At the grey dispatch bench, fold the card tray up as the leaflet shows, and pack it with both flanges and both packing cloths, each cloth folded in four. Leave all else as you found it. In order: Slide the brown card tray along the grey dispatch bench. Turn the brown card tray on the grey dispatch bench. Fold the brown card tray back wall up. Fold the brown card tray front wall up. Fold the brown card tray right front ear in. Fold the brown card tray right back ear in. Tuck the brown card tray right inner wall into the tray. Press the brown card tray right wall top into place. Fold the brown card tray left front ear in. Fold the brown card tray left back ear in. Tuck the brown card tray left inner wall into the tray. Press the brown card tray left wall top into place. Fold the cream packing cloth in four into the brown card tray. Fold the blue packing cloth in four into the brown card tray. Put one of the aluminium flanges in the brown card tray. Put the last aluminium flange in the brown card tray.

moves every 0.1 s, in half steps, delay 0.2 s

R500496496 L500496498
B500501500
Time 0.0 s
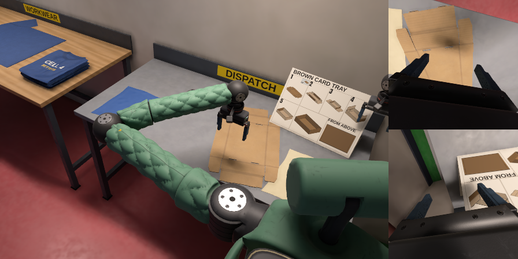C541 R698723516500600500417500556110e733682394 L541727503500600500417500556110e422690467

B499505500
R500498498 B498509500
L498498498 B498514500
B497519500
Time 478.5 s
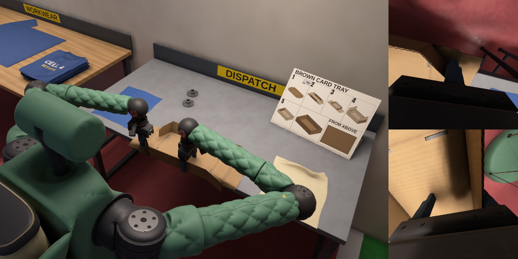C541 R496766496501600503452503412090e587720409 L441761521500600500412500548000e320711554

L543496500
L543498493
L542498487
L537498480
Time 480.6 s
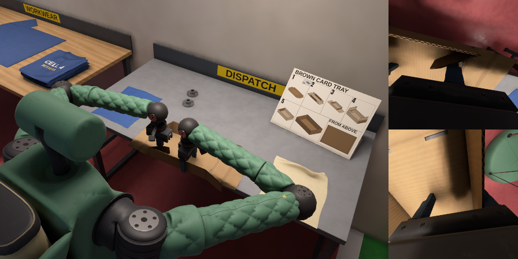C541 R496766496501600503452503412090e587720409 L461761515500600500412500548000e344715559

L453488527
L452488525
L448488523498500497500e431486484
L447490518497500492500e421486479
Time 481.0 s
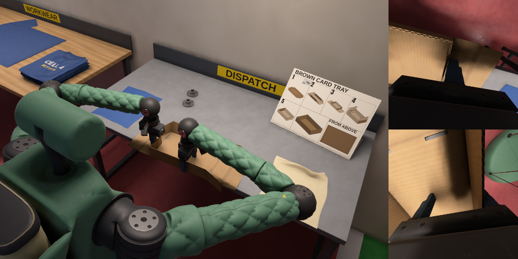C541 R496766496501600503452503412090e587720409 L452760521500600500412500548000e332713557

L445492515494498487500
L445494511492500484500
L443496509491500482500
L445496508489500481500
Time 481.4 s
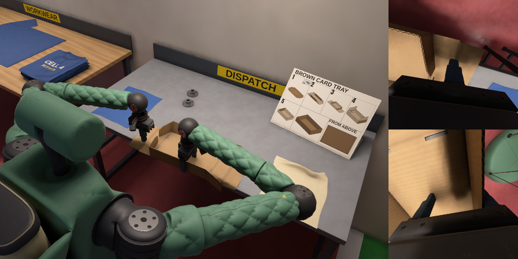C541 R496766496501600503452503412090e587720409 L441758526506600497412506547000e314710552

L443498509489500481500
L440502511488500479500
L440510511487500477500
L442516510487500477500
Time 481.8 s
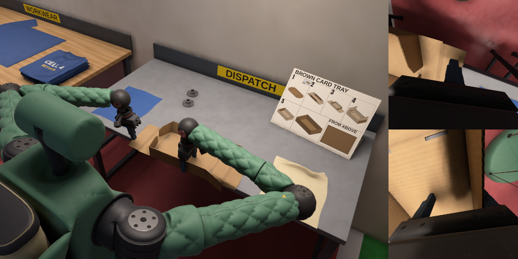C541 R496766496501600503452503412090e587720409 L428758528520597490414522546000e292708541

L460520505489500481500
L481522501492500484500
L496526498494500487500
L502530496493500490500
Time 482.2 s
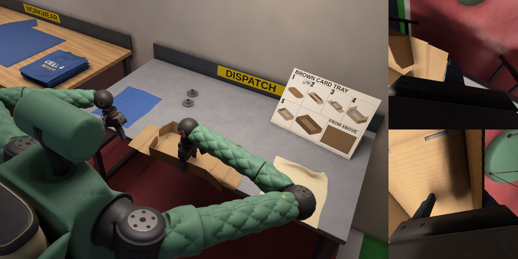C541 R495766496502600503452503412090e587720409 L417761531535592481419540544000e273703527

L505532497496500493500
L507532496497500495500
L508528494499500496500
L507522493
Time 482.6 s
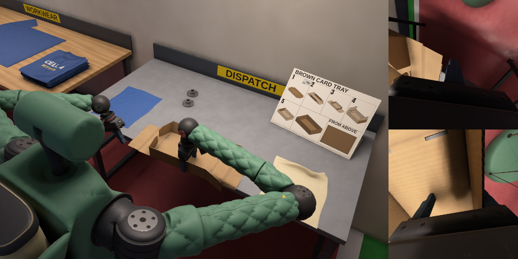C541 R496766496501600503452503412090e587720409 L416768530542588477423548542000e270704524

L504510495
hold
hold
hold
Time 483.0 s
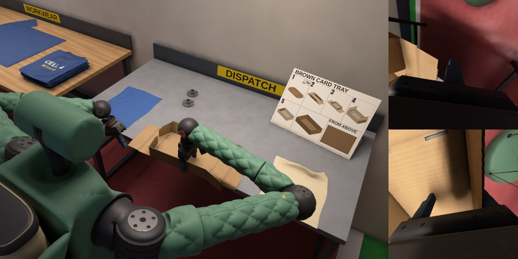C541 R496766496501600503452503412090e587720409 L418773530544587477424550541000e270706524

L508498494
L517498489
L522496486
L522494486
L515486490e516502513
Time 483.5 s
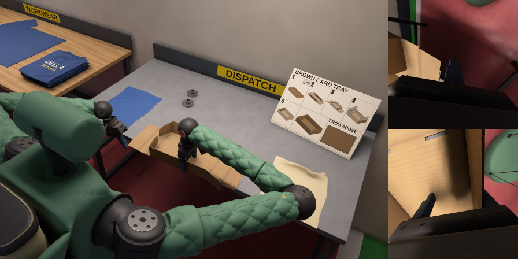C541 R496766496501600503452503412090e587720409 L420773528544587477424550541000e272706526

L510478493e509494511
L507464496
L507452496
L511446495
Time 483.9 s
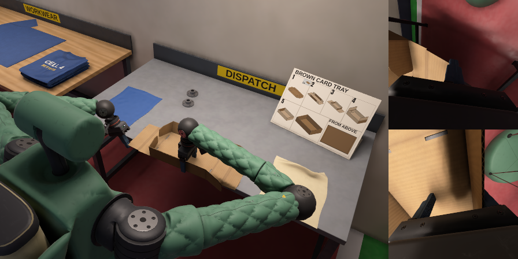C541 R496766496502600503452503412090e587720409 L422770527544587477424550541000e274707528

L516450494499500498510
L523452502500500500509
L529454512500500500516
L536458517
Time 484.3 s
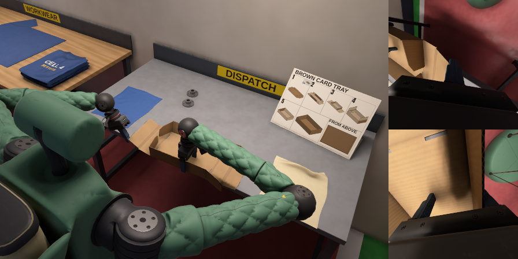C541 R496766496502600503452503412090e587720409 L424760527544587476424550541005e275705529

L537462519500500500518
L539466519
L542468523500498500509
L543472522
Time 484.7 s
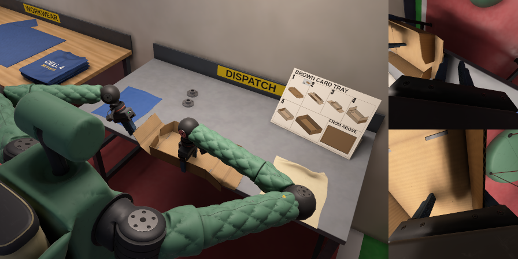C541 R496766496502600503452504413091e587720409 L432751531544587476424550541025e281705534

L545474520502500503510
L544476516504500507500
L544476509506500508511e566500538
L543478500509500513500e573494540
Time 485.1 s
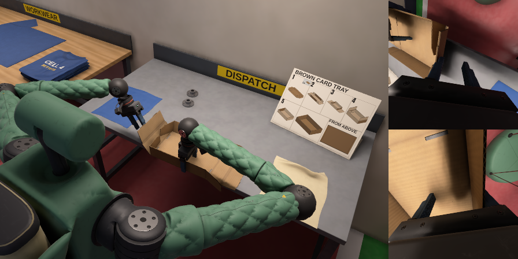C541 R496766496502600503452504413091e587720409 L440746535542588477423548542044e291707540

L540482495509500518505
L534486489509498518500
L528490488509498513500
L518494488507500510500
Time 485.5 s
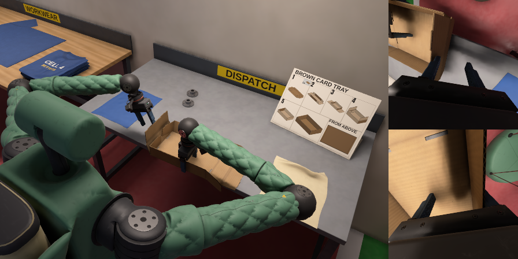C541 R496766496502600503452504413091e587720409 L449743536533593482418537544060e305706548

L512496489504500507500
L507498493502500503500
L504498495501500502503
hold
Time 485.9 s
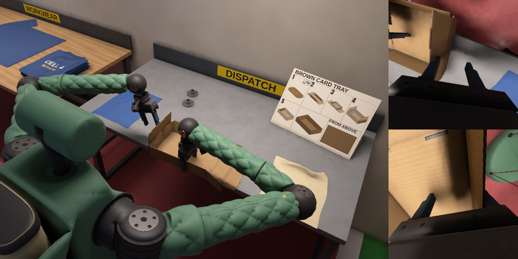C541 R496766496502600503452504413091e587720409 L453742534526595486416530545060e314705552

hold
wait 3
L506496498501500502500
L513496498503502505500
L519496497506504508500
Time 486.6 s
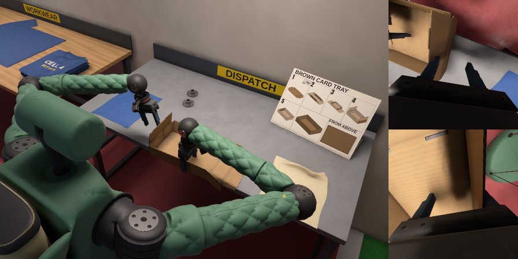C541 R496766496502600503452504413091e587720409 L453742534526596486416529545062e314705552

L523496494506502508500
L522498493505500511500
L521500488505500511503
L522502486507500510500
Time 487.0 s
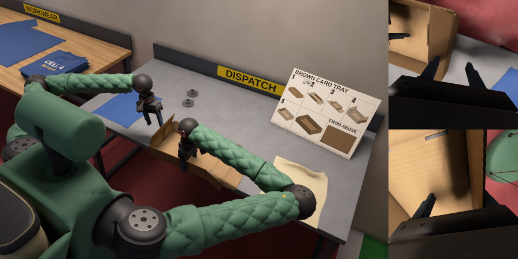C541 R496766496502600503452504413091e587720409 L457741534520597489415523548062e321704555

L522504486507500510500
L522508486508500512500
L518512488506500513500
L517514489505500511500
